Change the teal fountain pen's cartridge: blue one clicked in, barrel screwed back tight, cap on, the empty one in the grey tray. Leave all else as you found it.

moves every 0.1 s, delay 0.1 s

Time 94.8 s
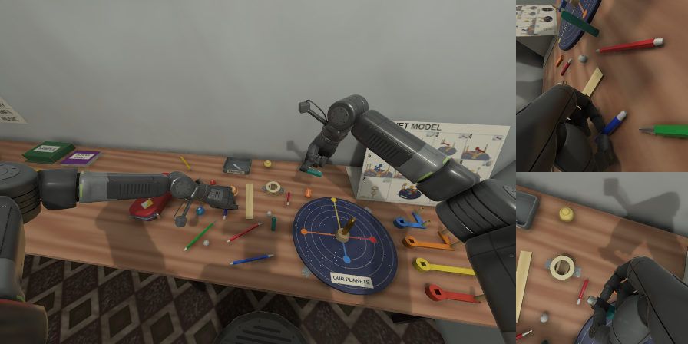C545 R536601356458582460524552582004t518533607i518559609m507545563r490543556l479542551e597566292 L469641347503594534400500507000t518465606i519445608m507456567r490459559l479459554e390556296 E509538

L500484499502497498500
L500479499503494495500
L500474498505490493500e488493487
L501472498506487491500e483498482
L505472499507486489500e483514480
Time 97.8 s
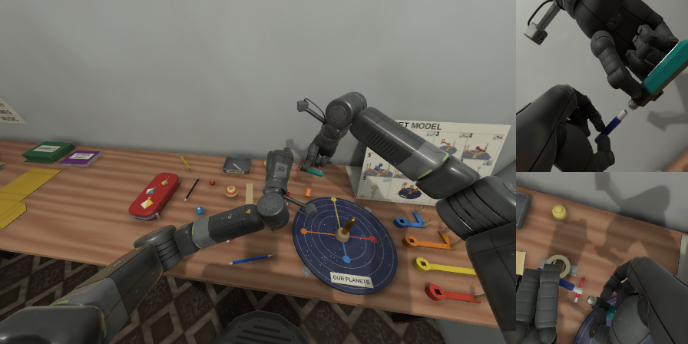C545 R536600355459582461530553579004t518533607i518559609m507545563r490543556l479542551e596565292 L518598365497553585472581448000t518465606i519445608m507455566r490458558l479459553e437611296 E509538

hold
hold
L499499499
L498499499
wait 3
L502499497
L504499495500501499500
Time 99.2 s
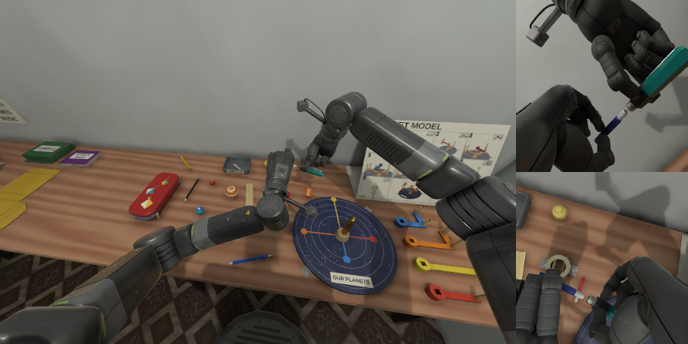C545 R536600355459582461530553579004t518533607i518559609m507545563r490543556l479542551e596565292 L519598364499553585471581449000t518465606i519445608m507455566r490458558l479459553e437611295 E509538

L501500501500504500500
L502499500
L504498498
L506499497
L505499497
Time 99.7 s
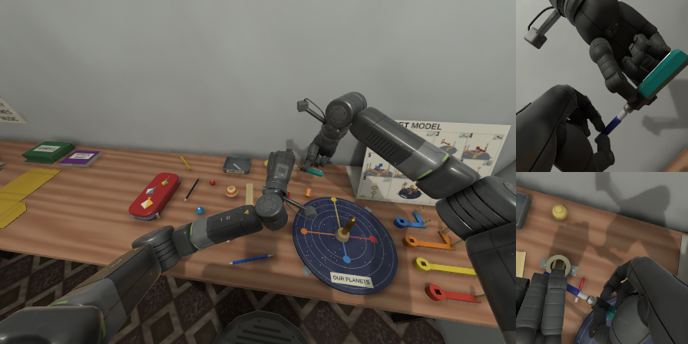C545 R536600355459582461530553579004t518533607i518559609m507545563r490543556l479542551e596565292 L521598364502553585469581450000t518465606i519445608m507455566r490458558l479459553e436611295 E509538

L503499497
hold
hold
L500499499t501496498i501504498r500500501
Lt501495498i501505498r499500500
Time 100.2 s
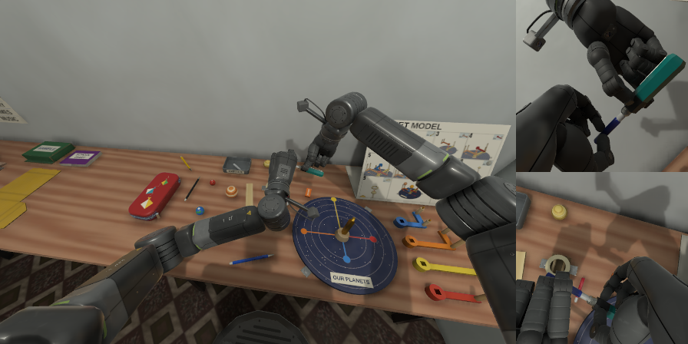C545 R537600355459582461530553579004t517533607i518559609m507545563r490543556l479542551e596565292 L522598364502553585469581450000t518465606i519445609m507455566r490458558l479459553e438611295 E509538

R499499499 Li501505497m500500499r500500499l500500499
Lt500494497i501506497m500500498r500499498
Li501507496r500499498l500499498
Lt501493497m500500498r500499498
Lt501494497i501506496
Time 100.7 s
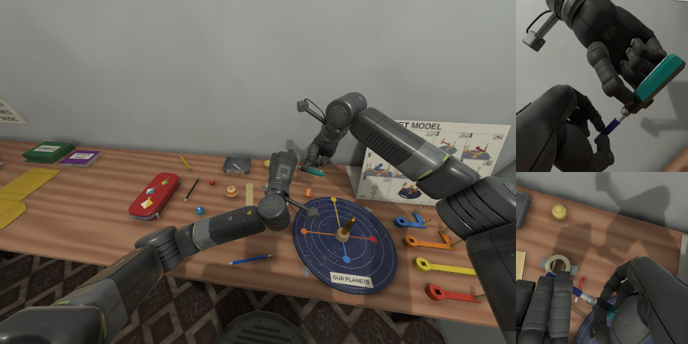C545 R536600355459582461530553579004t517533607i518559609m507545563r490543556l479542551e596565292 L522598364502553584469581450000t518465606i519445609m507455564r490457557l478459552e437611295 E509538

Lt501496498i501505497
Lt501497498i501503498m500500501r500500501l500501501
Li501504498m500500502r500501502
Lt501496498i501504497
Lt501495498i501505497
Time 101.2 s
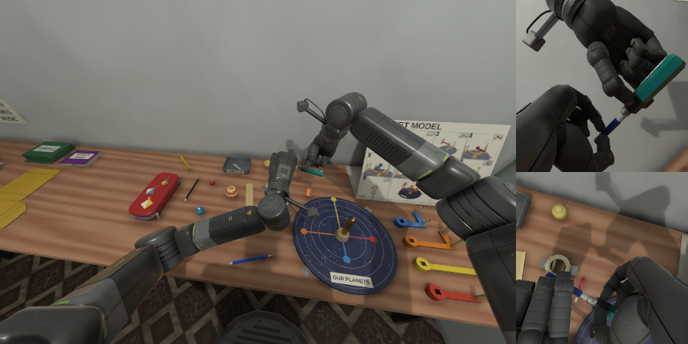C545 R537600355459582461530553579004t517533607i518559609m507545563r490543556l479542551e596565292 L522598364502553584469581450000t518465606i519445609m507455565r490458558l478459552e437611295 E509538

Lm500500499r499499499
Lt501494497i501506496l501499499
Lt501493497i501507496m500500498r500499498
L497499500t501494497i501506497l500499499
L493498502t500496498i501504498
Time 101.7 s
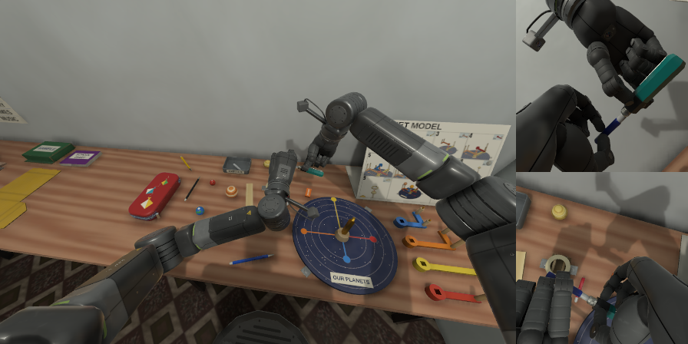C545 R536600355459582461530553579004t517533607i518559609m507545563r490543556l479542551e596565292 L522598364502553584469581450000t518465607i519446608m507455564r490457557l479458551e437611295 E509538

L492498503t500497498m500500501r500501501l500501501
Li500503498m500500502r500501502l501501502
Lm500500503
Lr500500502
hold
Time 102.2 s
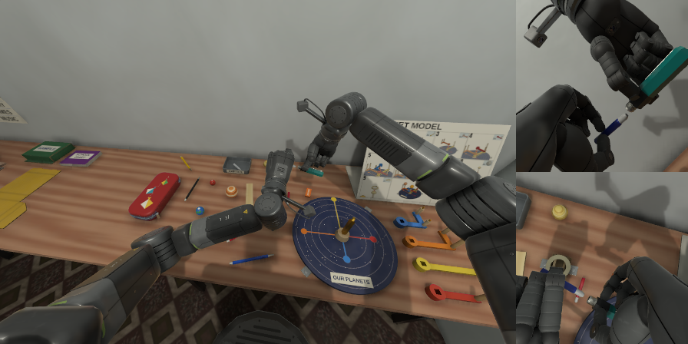C545 R536600355459582461530553579004t517533607i518559609m507545563r490543556l479542551e596565292 L520598365502553585469581450000t518465606i519446608m507456565r490458558l479459553e436611295 E509538

L499499499
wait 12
L500498498499499498500
L500497496499497496500
hold
L500498498
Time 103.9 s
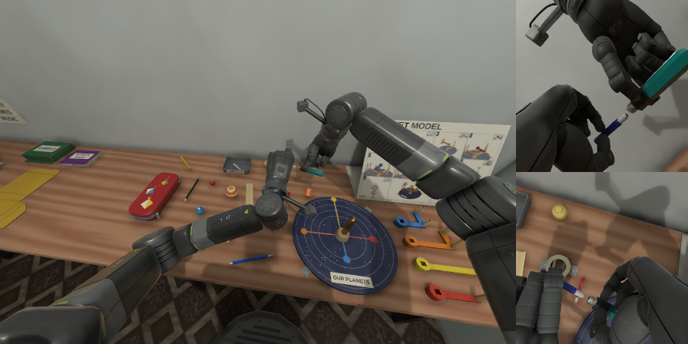C545 R536600355459582461530553579004t517533607i518559609m507545563r490543556l479542551e596565292 L520598364502554584472581448000t518465606i519446608m507456566r490458559l479459553e437612295 E509538

hold
hold
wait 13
Le497492507
Le493483515
Le492475520
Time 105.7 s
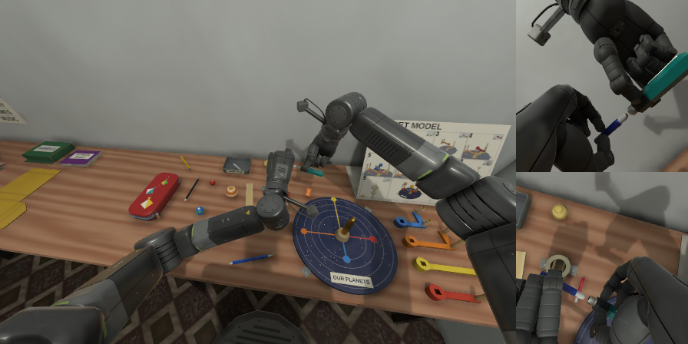C545 R536600355459582461530553579004t517533607i518559609m507545563r490543556l479542551e596565292 L520598364502554584474581448000t518465606i519446608m507456566r490458559l479459553e437611295 E509538

Le493473521
Le494472520
Le496477515
hold
L500499499499500500500
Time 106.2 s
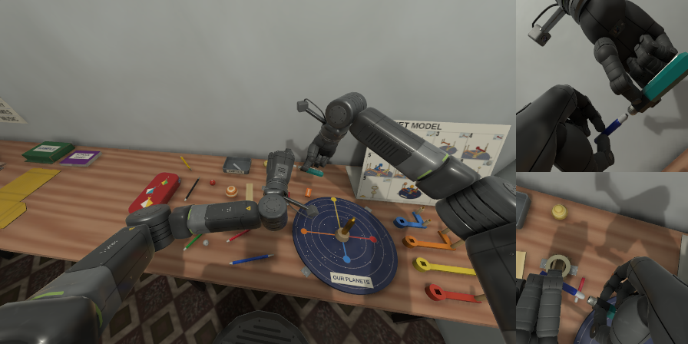C545 R536600355459582461530553579004t517533607i518559609m507545563r490543556l479542551e596565292 L520598364501554584474581448000t518465606i519446608m507456566r490458559l479459553e433598305 E509538

hold
hold
hold
hold
L499499498500499498500
L500500497499497496500
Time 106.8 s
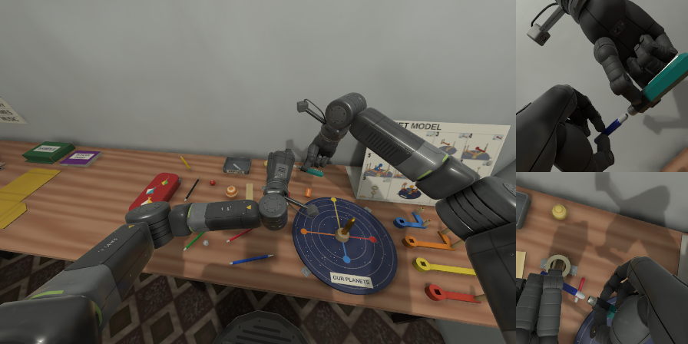C545 R536600355459582461530553579004t517533607i518559609m507545563r490543556l479542551e596565292 L520598364501555584474581448000t518465606i519446608m507456566r490458559l479459553e433598305 E509538

L502501497
Rt504524482 L504500497
L505499497
L505499497
hold
